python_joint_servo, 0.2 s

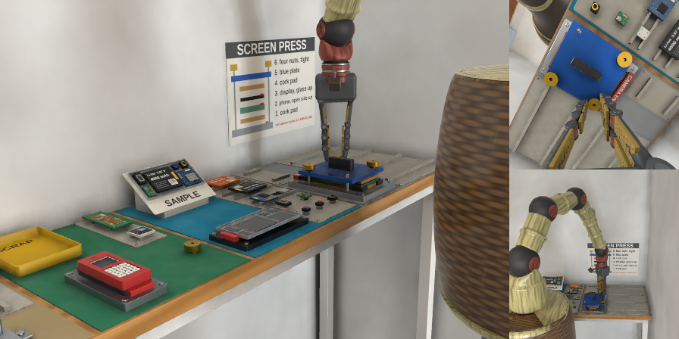R joints 29 38 36 75 -1 30 31, 566 -303 66, -1 -1 -100, 86 52 -1, 26. Torso joints 418. Base. Camera -94 852 366, 60 -76 -25, -79 -61 -2
arm.servo_j([0.510, 0.663, 0.634, 1.312, -0.024, 0.528, 0.540])
arm.gripper.move(0.026)
torso.move(0.418)
base.move(0.000, 0.000, 0.000)

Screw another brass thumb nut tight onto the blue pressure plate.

arm.servo_j([0.515, 0.660, 0.636, 1.316, -0.003, 0.523, 0.989])
arm.gripper.move(0.000)
